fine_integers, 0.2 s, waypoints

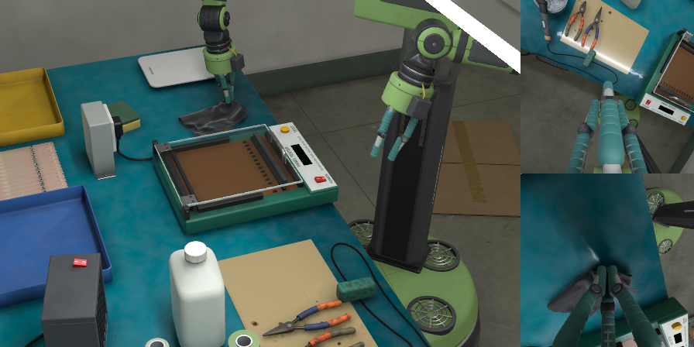R 106 -459 782, -6 14 -99, -76 63 13, 4. L 506 67 1036, 31 -21 -93, 12 -96 25, 30. Camera 1810 391 1974, -73 -32 -60, -42 91 2
10632,-45864,78243,-13239,28335,2337,447,50609,6703,103648,28639,2364,4332,3039

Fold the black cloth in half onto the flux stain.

9616,-45803,77224,-12757,28202,2048,0,50610,6690,103719,28634,2359,4345,3039
